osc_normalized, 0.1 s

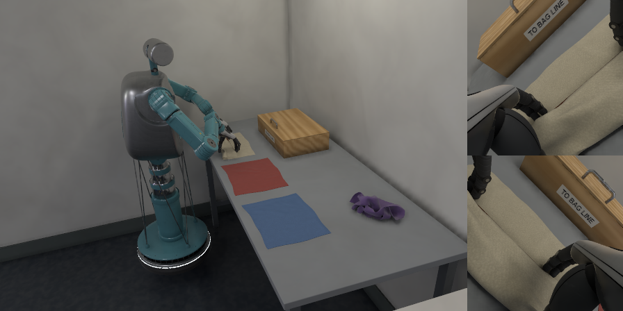R 395 -91 24, -14 -1 -99, 99 1 -14, 82, tips 15 -2 125, 21 95 126, 4 95 125. L 401 99 24, -15 0 -99, -99 -1 15, 82, tips 15 2 125, 21 -95 125, 4 -95 125. Base. Camera -16 -2028 963, 20 87 -44, 96 -26 -8

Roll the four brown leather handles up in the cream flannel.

[0.000, 0.000, -0.013, 0.005, -0.052, 0.002, -0.72, 0.000, 0.000, 0.000, 0.000, 0.000, 0.000, 0.000, 0.000, 0.000, 0.002, 0.000, -0.008, 0.009, -0.063, 0.000, -0.71, 0.000, 0.000, 0.000, 0.000, 0.000, 0.000, 0.000, 0.000, 0.000, 0.000, 0.000, 0.000]
